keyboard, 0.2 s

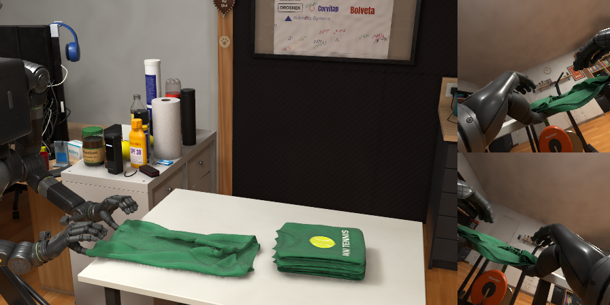R -363 703 1286, 96 29 3, 29 -95 -10, 61, tips 15 9 124, 21 84 126, 4 85 125, -13 85 122, -28 85 110. L -317 703 1422, 73 29 -61, -29 95 10, 61, tips 15 -9 125, 21 -84 126, 4 -85 126, -12 -85 122, -28 -83 109. Base. Camera 1531, 0 32 95, 100 0 0

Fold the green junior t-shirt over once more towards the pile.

R> a1 f2 x9 thumb 0 4 0 index 0 -2 0 middle 0 -3 0 ring 0 -3 0 little 0 -3 0 L> f2 s1 x11 thumb 0 -8 0 index 0 -1 0 middle 0 3 0 ring 0 4 0 little 0 4 0
